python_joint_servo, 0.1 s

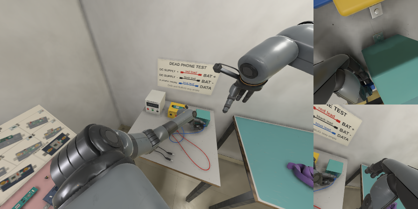R joints 101 35 -67 84 -110 88 -111, 557 88 425, 0 0 -100, 100 0 0, 96, tips 17 -13 122, 29 106 123, 6 107 125, -18 107 121. L joints 32 14 -4 57 53 -55 126, 732 184 46, 68 -72 -12, 9 -8 99, 3, tips 16 -36 123, 24 -56 125, 6 -56 124, -14 -43 56. Torso joints 735. Base. Head 46 41. Camera 108 61 699, 53 55 -65, 72 -69 0
right.servo_j([1.764, 0.619, -1.176, 1.458, -1.923, 1.529, -1.941])
right.gripper.move(0.096)
right.move_thumb(0.017, -0.013, 0.122)
right.move_index(0.029, 0.106, 0.123)
right.move_middle(0.006, 0.107, 0.125)
right.move_ring(-0.018, 0.107, 0.121)
left.servo_j([0.554, 0.246, -0.075, 0.986, 0.926, -0.968, 2.194])
left.gripper.move(0.003)
left.move_thumb(0.016, -0.036, 0.123)
left.move_index(0.024, -0.056, 0.125)
left.move_middle(0.006, -0.056, 0.124)
left.move_ring(-0.014, -0.043, 0.056)
torso.move(0.735)
base.move(0.000, 0.000, 0.000)
head.move(0.805, 0.708)

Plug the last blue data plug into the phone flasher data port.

right.servo_j([1.764, 0.615, -1.177, 1.451, -1.924, 1.527, -1.943])
left.servo_j([0.588, 0.252, -0.069, 0.942, 0.940, -0.960, 2.178])
left.gripper.move(0.000)
left.move_thumb(0.023, -0.072, 0.104)
left.move_index(0.022, -0.034, 0.114)
left.move_middle(0.006, -0.040, 0.114)
